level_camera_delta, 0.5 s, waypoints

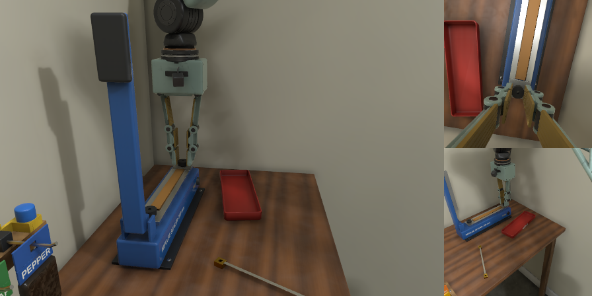R -99 299 823, 0 100 0, -100 0 10, 24. Camera 400, 0 32 95, 100 -1 0

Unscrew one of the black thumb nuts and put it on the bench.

R500499500501407500496
